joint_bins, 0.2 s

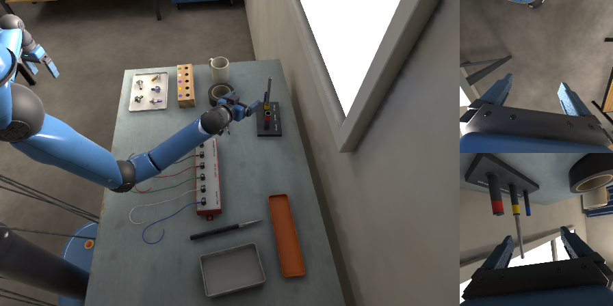R joints 45 11 94 36 -44 -40, 575 -577 169, 88 -29 -36, 30 95 -4, 94. L joints 10 29 84 0 -113 -10, 588 306 122, 0 0 -100, 0 100 0, 94. Torso joints 750. Base. Camera -188 -728 976, 54 15 -83, 24 -97 -2

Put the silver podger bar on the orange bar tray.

136 134 103 180 157 82 255 128 128 128 128 128 128 255 128 128 128 128
